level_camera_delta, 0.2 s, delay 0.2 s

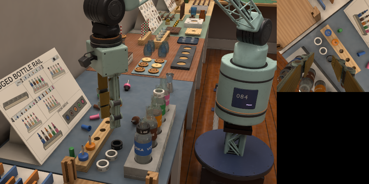R -91 498 837, 0 100 0, -50 0 87, 61. Base. Camera 665, 0 44 90, 100 0 0

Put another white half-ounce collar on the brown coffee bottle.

R497576501500500501500 B500500500
